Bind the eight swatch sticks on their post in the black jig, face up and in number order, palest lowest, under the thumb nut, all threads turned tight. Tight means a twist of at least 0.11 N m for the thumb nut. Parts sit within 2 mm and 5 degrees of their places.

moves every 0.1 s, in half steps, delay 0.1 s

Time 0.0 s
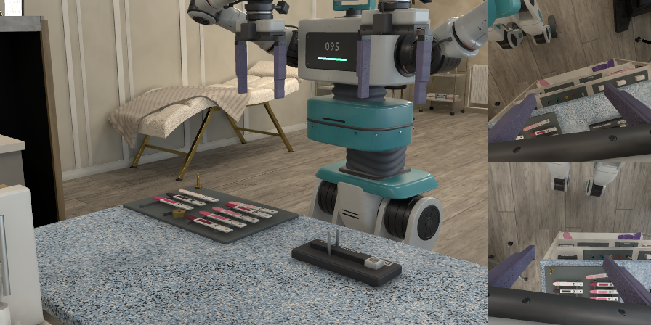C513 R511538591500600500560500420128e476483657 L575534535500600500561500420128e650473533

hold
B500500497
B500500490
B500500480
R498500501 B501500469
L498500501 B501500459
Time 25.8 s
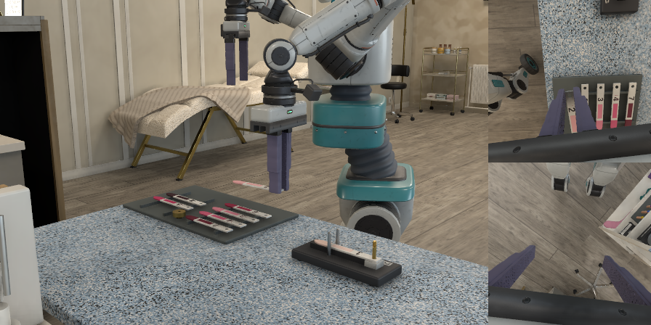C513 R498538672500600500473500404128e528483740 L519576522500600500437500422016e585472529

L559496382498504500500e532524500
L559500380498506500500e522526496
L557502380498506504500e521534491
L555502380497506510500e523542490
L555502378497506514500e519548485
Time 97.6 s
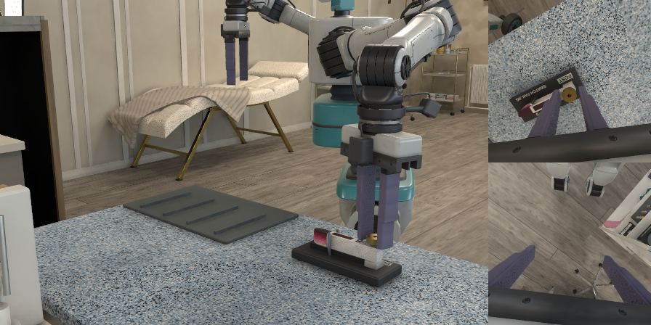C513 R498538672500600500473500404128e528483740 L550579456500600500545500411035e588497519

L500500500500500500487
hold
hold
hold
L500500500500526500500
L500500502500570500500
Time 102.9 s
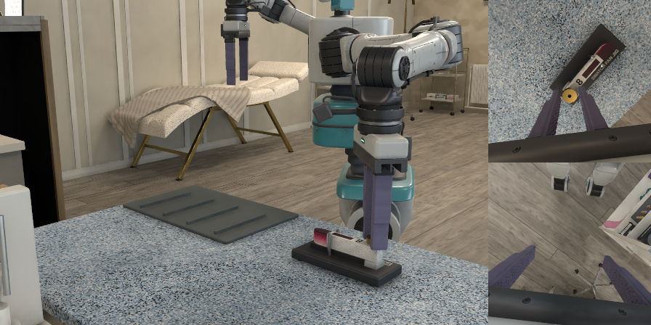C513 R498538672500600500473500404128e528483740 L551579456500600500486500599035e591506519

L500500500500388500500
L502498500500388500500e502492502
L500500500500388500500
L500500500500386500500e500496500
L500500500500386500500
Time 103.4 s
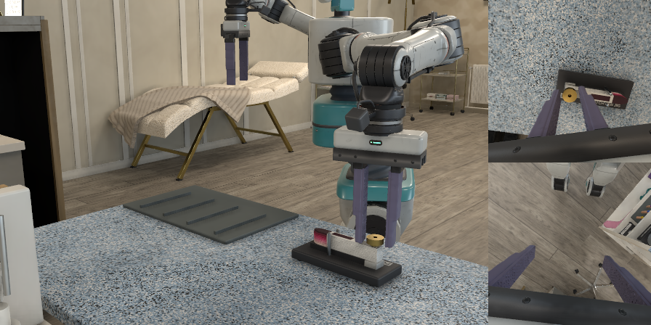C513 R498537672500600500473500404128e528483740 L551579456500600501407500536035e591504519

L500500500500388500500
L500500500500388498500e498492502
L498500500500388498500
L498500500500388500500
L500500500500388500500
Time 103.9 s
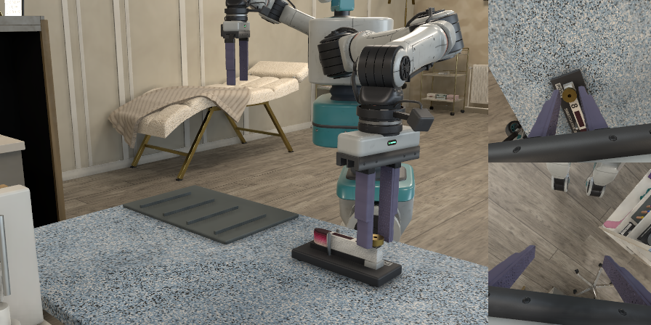C513 R498538672500600500473500404128e528483740 L550579456500600500423500436035e590502519

L502500500500388500500e498488502
L500500500500388500500
L500500500500388500500
L500500500500396500500e496490500
L500500500500434500500
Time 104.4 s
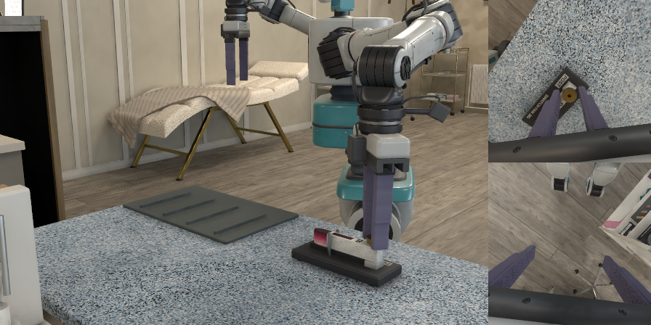C513 R498538672500600500473500404128e528483740 L551579456500600500517500401035e589498519

hold
L502500502500496500500
L500500502
hold
L500500498500502500488
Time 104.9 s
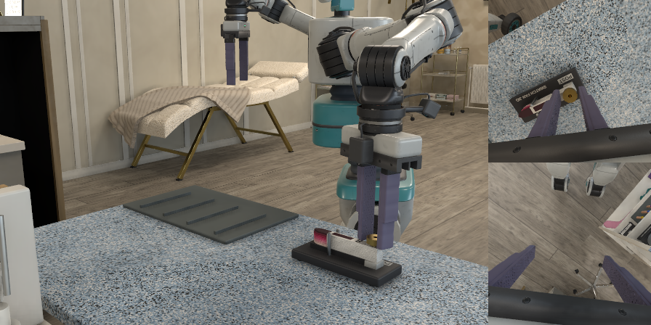C513 R498538672500600500473500404128e528483740 L551579456500600500545500411035e589497519

hold
L500500500
hold
hold
hold
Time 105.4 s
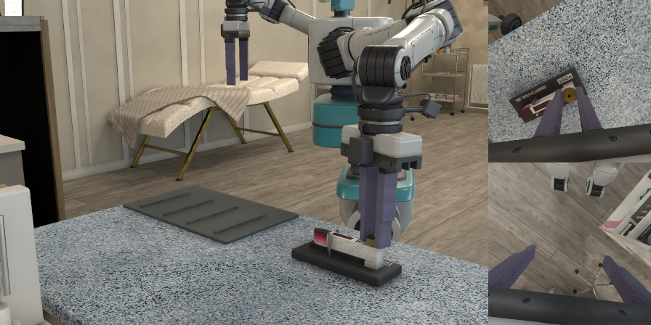C513 R498538672500600500473500404128e528483740 L551579456500600500545500411025e589497519

L500500500502506500500
L500500500500546500500
L500500500500590500500
L500500500500610500500e506514500
L500500500500612500500
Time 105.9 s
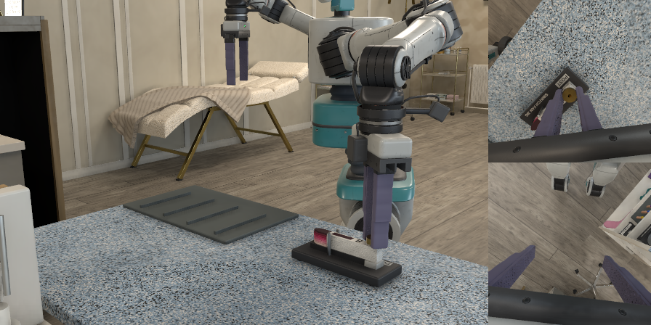C513 R498538672500600500473500404128e528483740 L551579456500600500502500400025e589498519

L500500500500612500500
L502500500500612500500e506516500
L502500498500612500500
L502500498500614500500
L500500498500614500500e504514500
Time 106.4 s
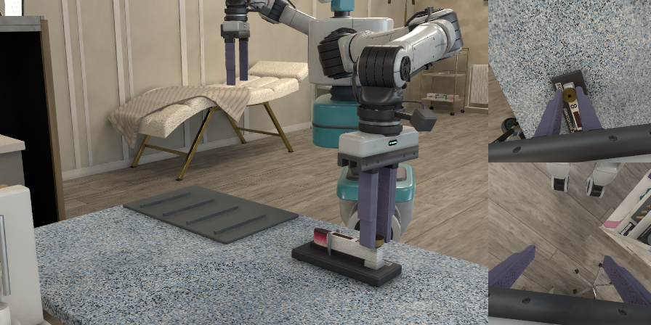C513 R498538672500600500473500404128e528483740 L551579456500600501414500449025e590502519

L500500498500612502500
L500500498500612502500
L500500498498612500500
L500500498498612500500e504514500
L498500498498614500500
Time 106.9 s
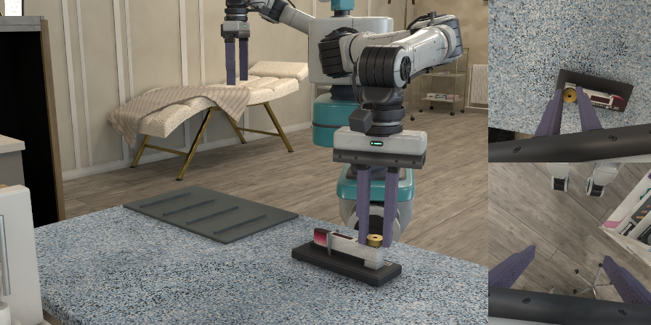C513 R498538672500600500473500404128e528483740 L551579456500600501414500550025e591504519

L498500498500614500500
L498500498500612502500
L500500498500612502500e502508500
L500500500498614502500
L498500500498614500500
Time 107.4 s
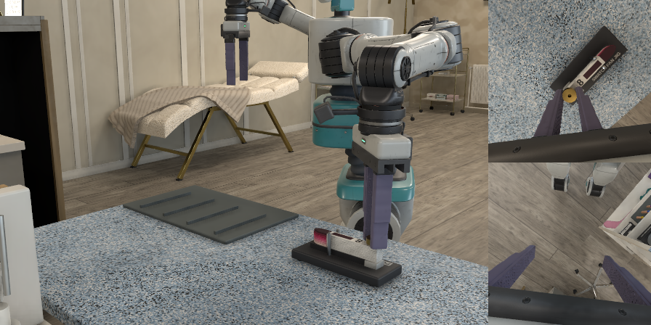C513 R498538672500600500473500404128e528483740 L551579456500600501502499600025e591507518

L498500500498612500500e500506498
L498500500500612500500
L498500500500612500500
L498500500500614500500e500508500
L500500500500614502500
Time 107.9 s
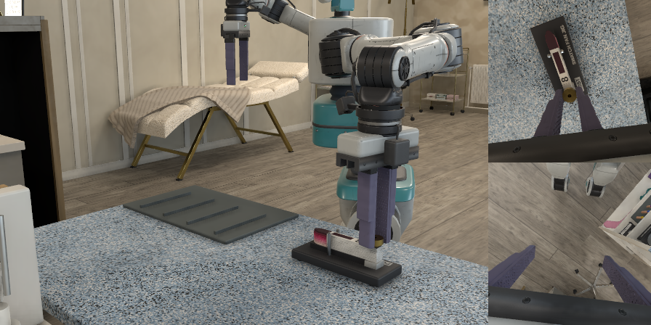C513 R498538672500600500473500404128e528483740 L550579456500600500588499548025e591508518

L500500500500612502500
L500500500500604500500
L498500500498566500500e502504500
L498500500500524500500
hold
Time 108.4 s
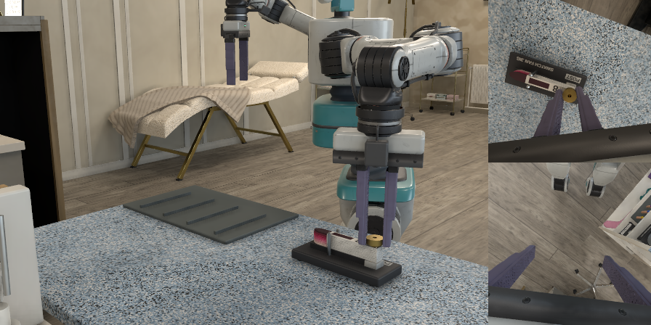C513 R498537672500600500473500404128e528483740 L551579456500600500595500468025e592509519

hold
L500500500498500502510
hold
L500500500500500500500
hold
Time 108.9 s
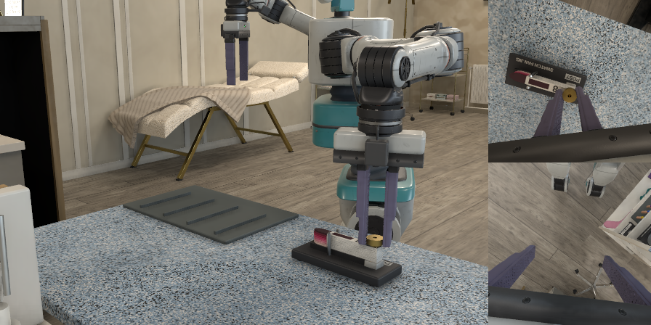C513 R498538672500600500473500404128e528483740 L551579456500600500594500467034e592510519

L500500500500492500500
L500500500500452500500
L500500500500410500500e498500498
L500500500500392500500
L500500500500388500500
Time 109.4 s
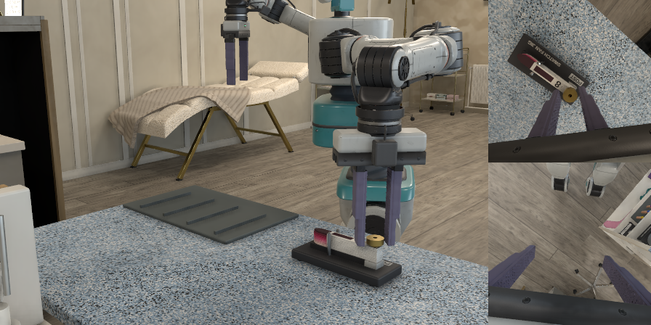C513 R498537672500600500473500404128e528483740 L550579456500600500599500512035e592509519

L500500500500388500500e500498500
L500500500500388500500
L500500500500388500500
L500500500500388500500
L500500500500388500500e500500500
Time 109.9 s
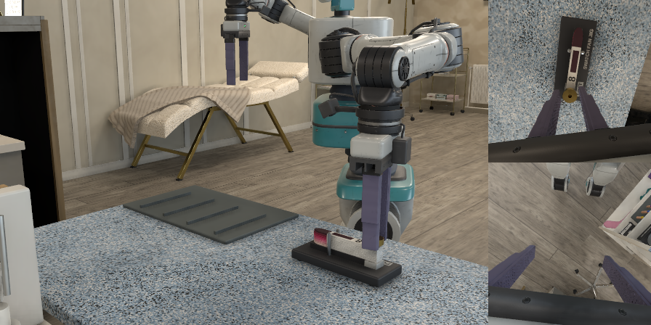C513 R498538672500600500473500404128e528483740 L550579456500600500539500592035e592508519

L500500500500386500500
L500500500500386500500
L500500500500388500500
L500500500500388500500e500498500
L500500500500388500500
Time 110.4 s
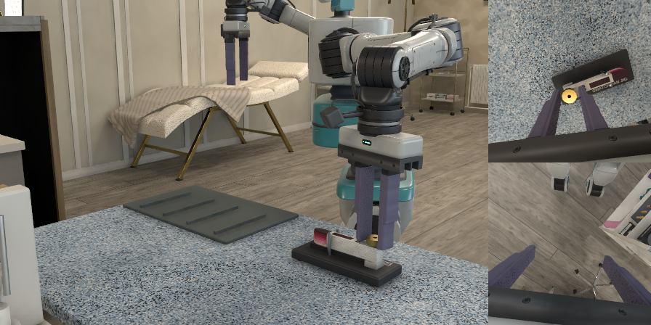C513 R498538672500600500473500404128e528483740 L550579456500600500439500579035e591506519

L500500500500388500500
L502500500500388500500
L500500500500388500500e500490502
L500500500500388500500
L500500500500388498500e496492500
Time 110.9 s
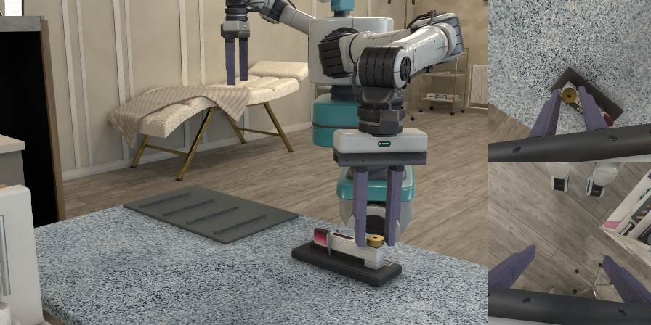C513 R498538672500600500473500404128e528483740 L550579456499600500401499486035e591504519

L500500500500388498500
L498500500500388500500
L500500500500386500500e498488502
L500500500500386500500
L500500500500388500500e496490500
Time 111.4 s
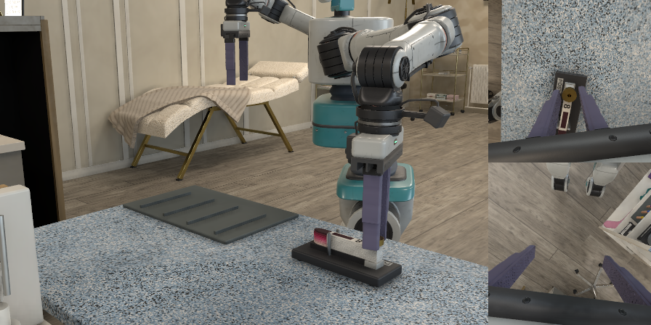C513 R498537672500600500473500404128e528483740 L550579456500600500464500407035e590501519

L500500500500388500500
L500500500500396500500
L500500500500434500500
hold
hold
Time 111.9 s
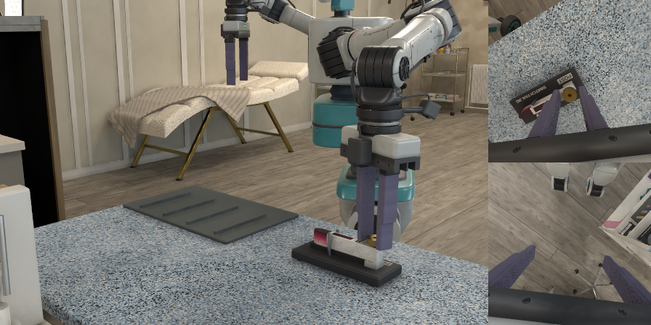C513 R498538672500600500473500404128e528483740 L550579456500600500544500410035e589497519

hold
L500500500500500500497
hold
hold
L500500500500500500497
hold
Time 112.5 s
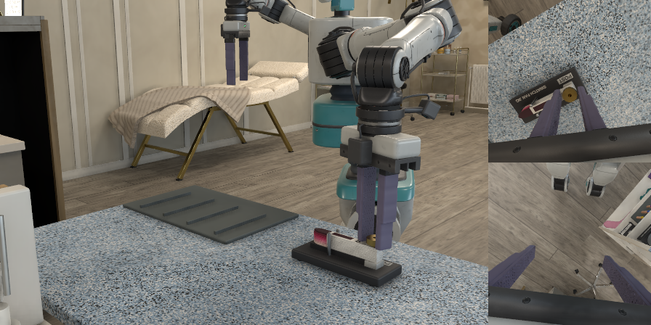C513 R498538672500600500473500404128e528483740 L550580456500600500544500410029e589497519

L500500500500500500497
hold
L500500500500500500497
hold
L500500500500500500497
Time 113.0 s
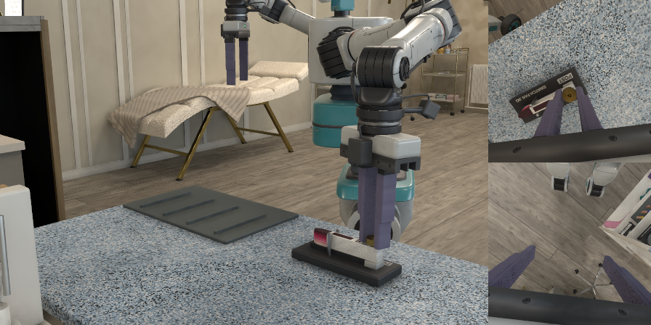C513 R498538672500600500473500404128e528483740 L550580456500600500544500410025e589497519

L500500500500526500500e504508500
L500500500500570500500
L502500500500602500500
L502500500500612500500e508516501
L502500500500612500500
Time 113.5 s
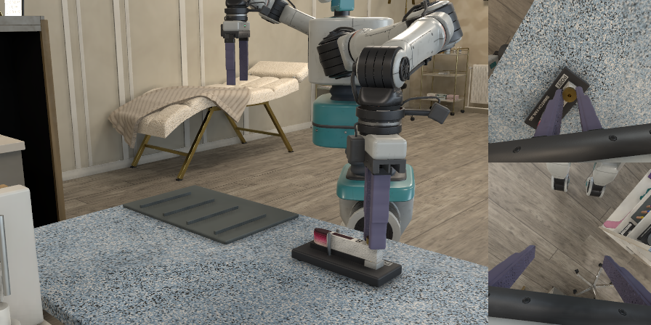C513 R498538672500600500473500404128e528483740 L550580456500600500490500401025e589499519

L502500500500612500500
L502500500500612500500e506516500
L502500500500612500500
L502500500500612500500
L502500500500612500500
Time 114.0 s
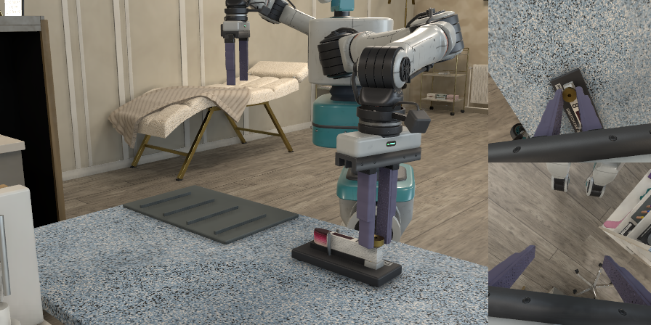C513 R498538672500600500473500404128e528483740 L551580456500600501409500459025e591503519

L502500498500612500500e506514502
L502500498500612500500
L500500498500614502500
L500500498500614500500
L500500498500602500500e500508500
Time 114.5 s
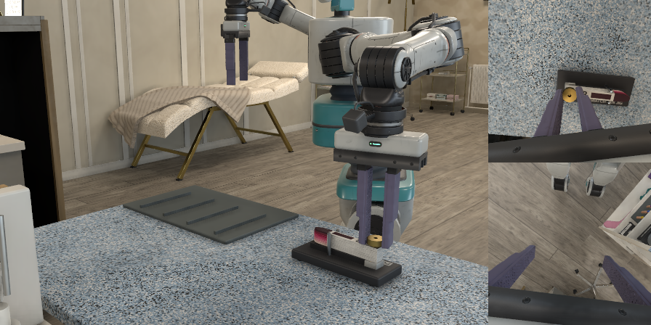C513 R498538672500600500473500404128e528483740 L551580456500600501420499560025e591505519

L500500498500584500500
L500500498500570502500
L500500498498566502500
L500500500498566500500e504508500
L500500500500568500500
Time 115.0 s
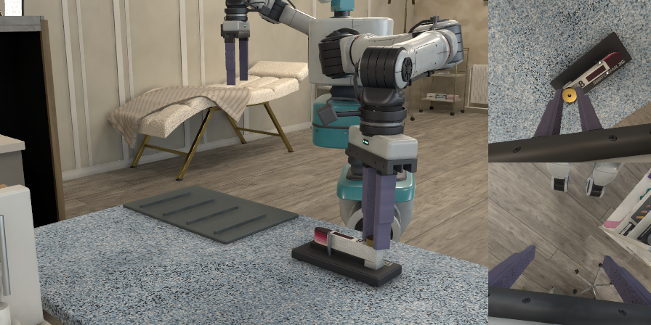C513 R498538672500600500473500404128e528483740 L551580456500600500481500598025e592507519

L500500500500568500500
L500500500500566500500
L498500500500552500500
L498500500500526500507
L500500500500508500500
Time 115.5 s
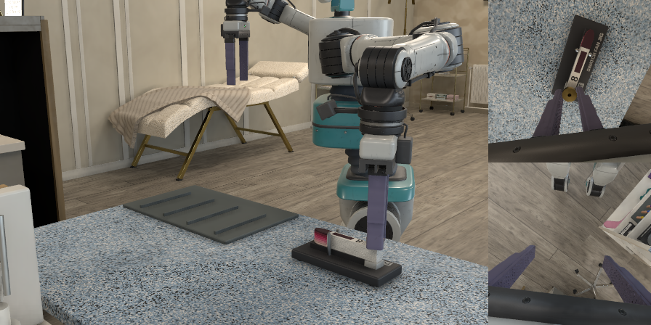C513 R498538672500600500473500404128e528483740 L551580456500600500534500594027e592508519

hold
hold
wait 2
L500500500500500500529
hold
hold
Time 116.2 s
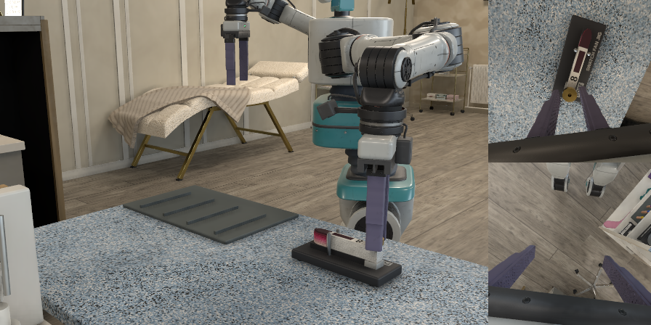C513 R498538672500600500473500404128e528483740 L551580456500600500535500594047e592508519

hold
L500492500
L500478500
L500456502
L501432508e506476506
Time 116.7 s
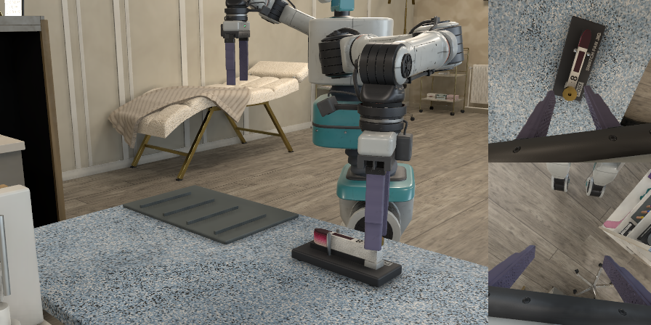C513 R498538672500600500473500404128e528483740 L551577456500600501535500594055e592507519

L504422524e521474516
L511428547
L512446555
L509464547
L504482528
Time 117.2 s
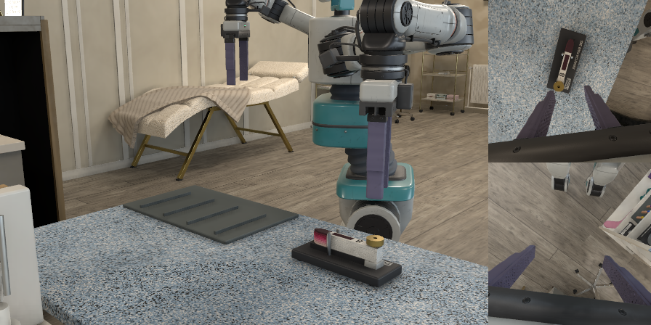C513 R498538672500600500473500404128e528483740 L553560464500600500535500594055e598499524

L501494512
hold
L500500500500500500500
hold
hold
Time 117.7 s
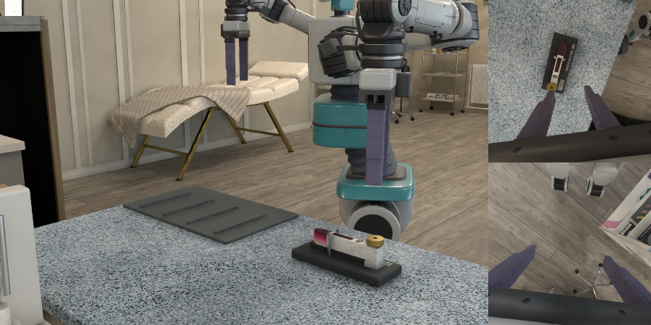C513 R498538672500600500473500404128e528483740 L553557468500600500535500594055e601498526

hold
hold
hold
hold
hold
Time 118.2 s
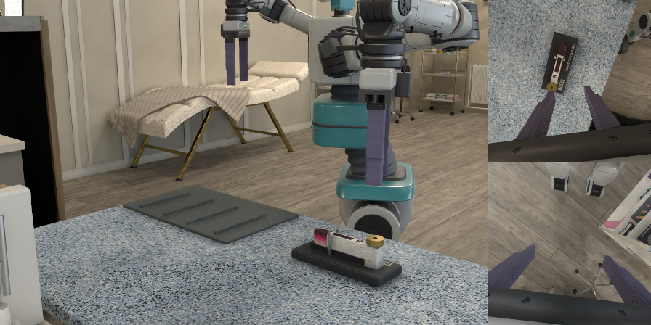C513 R498538672500600500473500404128e528483740 L553557468500600500535500594055e601498526

done
